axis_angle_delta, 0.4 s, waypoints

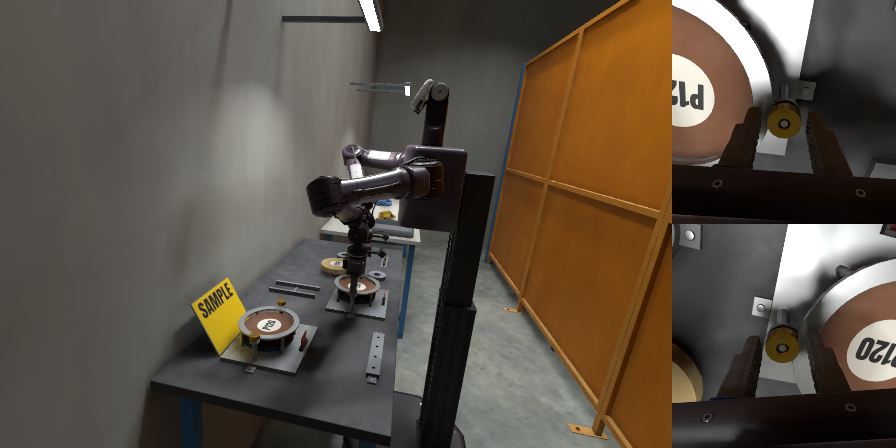R 263 -77 98, 0 0 -100, -30 95 0, 37. L 264 121 98, 0 0 -100, -6 100 0, 37. Base. Camera 134 1224 624, 18 -95 -25, -98 -20 7

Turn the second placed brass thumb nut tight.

right position: -0.1 0.0 0.0; rotation: 0.00 0.00 1.00 50.5
left position: -0.1 0.1 -0.1; rotation: 0.00 0.00 1.00 51.0
base: 0.0 0.0 0.0
